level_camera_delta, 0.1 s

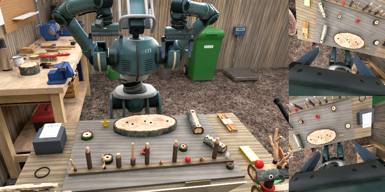R -161 274 952, 0 100 0, -99 0 -13, 110. L 147 294 988, 0 100 0, -99 0 -13, 110. Base. Camera 1556, 0 46 89, 100 -1 0

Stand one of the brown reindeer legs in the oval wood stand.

L502502497500500500500 B500500500
